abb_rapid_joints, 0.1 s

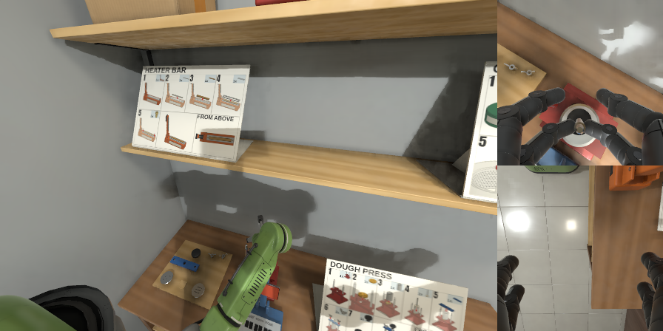R joints 70 -18 84 49 113 156 41, 219 -582 233, 0 0 -100, 100 3 0, 126, tips 18 -74 147, 18 74 147, -18 74 147, -18 -74 147. L joints -22 -25 81 57 118 113 -80, 552 123 240, 46 27 -85, 52 -86 0, 32, tips 19 24 147, 18 -24 146, -18 -11 143, -18 11 143. Torso joints 754. Base. Camera 118 27 867, 82 28 -49, 32 -95 0
T_ROB_R: MoveAbsJ [70.3,-17.9,84.4,49.0,113.4,155.5,41.4], vmax, fine, tool0;
T_ROB_R: g_MoveTo 126.1;
T_ROB_R: Set_thumb [18.4,-73.8,146.7];
T_ROB_R: Set_index [18.4,73.7,146.7];
T_ROB_R: Set_middle [-18.4,73.7,146.7];
T_ROB_R: Set_ring [-18.4,-73.7,146.7];
T_ROB_L: MoveAbsJ [-21.7,-24.9,81.2,57.4,117.9,113.1,-80.1], vmax, fine, tool0;
T_ROB_L: g_MoveTo 32.0;
T_ROB_L: Set_thumb [18.8,24.1,146.7];
T_ROB_L: Set_index [18.4,-23.8,146.3];
T_ROB_L: Set_middle [-18.4,-11.3,142.7];
T_ROB_L: Set_ring [-18.4,11.1,142.6];
Set_torso [753.8];
Set_base [0.0,0.0,0.0];

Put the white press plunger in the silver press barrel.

T_ROB_R: Set_index [18.4,73.6,146.7];
T_ROB_R: Set_middle [-18.4,73.6,146.7];
T_ROB_L: MoveAbsJ [-21.7,-24.9,80.5,57.6,118.3,112.5,-79.5], vmax, fine, tool0;
T_ROB_L: Set_thumb [18.9,23.8,146.6];
T_ROB_L: Set_index [18.4,-23.6,146.2];
T_ROB_L: Set_middle [-18.4,4.9,134.4];
T_ROB_L: Set_ring [-18.4,-5.1,134.2];
